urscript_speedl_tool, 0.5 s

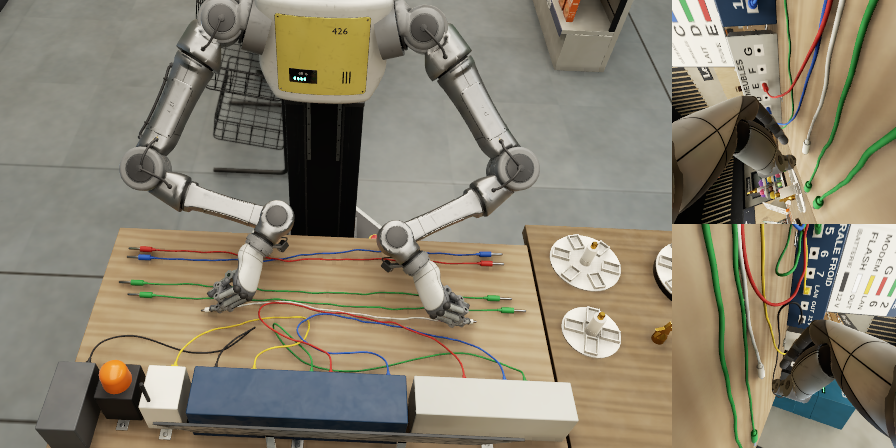R -244 1202 788, -83 53 -18, 21 0 -98, 10, tips 16 32 134, 16 69 136, 7 47 81, -11 44 71. L 319 1203 763, 85 53 -2, 3 0 100, 9, tips 16 -32 134, 17 -69 135, 7 -47 80, -11 -43 71. Base. Camera 1246, 2 76 65, 100 -3 0

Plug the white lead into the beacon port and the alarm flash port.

speedl(in_tool([0.033, -0.004, 0.017, 0.05, -0.15, 0.03]), a=5) # right
rq_move(230) # right
set_thumb([0.000, 0.000, 0.000]) # right
set_index([0.000, 0.000, 0.000]) # right
set_middle([0.000, 0.000, 0.000]) # right
set_ring([0.000, 0.000, 0.000]) # right
speedl(in_tool([0.031, 0.004, 0.017, 0.04, -0.17, 0.03]), a=5) # left
rq_move(231) # left
set_thumb([0.000, 0.000, 0.000]) # left
set_index([0.000, 0.000, 0.000]) # left
set_middle([0.000, 0.000, 0.000]) # left
set_ring([0.000, 0.000, 0.000]) # left
set_base([0.000, 0.000, 0.000])
